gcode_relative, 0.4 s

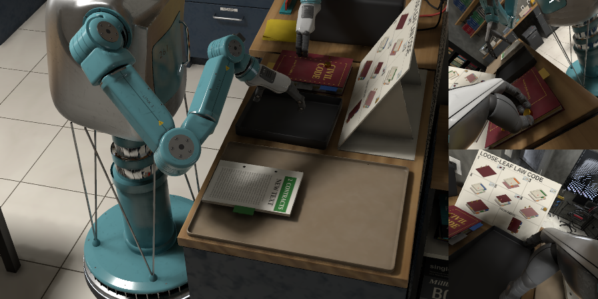R 443 -20 103, 1 33 -94, 100 -4 0, 96, tips 15 -12 123, 21 106 124, 4 106 125. L 430 330 45, -1 1 -100, -15 99 1, 13, tips 15 -33 124, 24 -61 125, 6 -61 125. Base. Camera 807 -1446 1143, -27 73 -63, 95 30 -5

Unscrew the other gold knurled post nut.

T2 G91 G1 X1.0 Y-0.1 Z0.0 A-0.2 B0.1 C-47.9 S14.6
T2 M100 (index) 0.2 -1.0 0.0
T2 M100 (middle) 0.0 -1.0 0.0
